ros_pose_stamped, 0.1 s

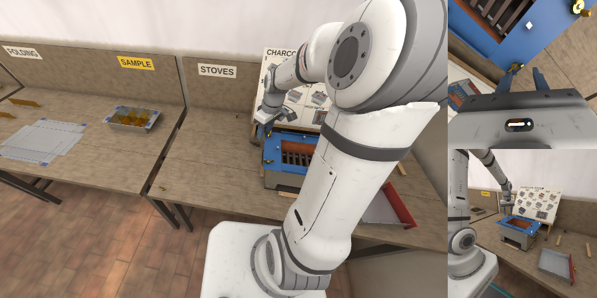R 490 42 177, -1 0 -100, -72 70 1, 44. Base. Camera -1 158 674, 62 6 -78, 10 -100 0
pose: {position: {x: 0.4896, y: 0.0418, z: 0.1767}, orientation: {x: 0.390, y: -0.921, z: -0.001, w: 0.005}}
gripper: {position: 0.0436}
base: {forward: 0.0000, left: 0.0000, turn_left: 0.000}

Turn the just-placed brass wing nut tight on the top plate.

pose: {position: {x: 0.4729, y: 0.0190, z: 0.1775}, orientation: {x: 0.390, y: -0.921, z: 0.000, w: 0.003}}
gripper: {position: 0.0438}
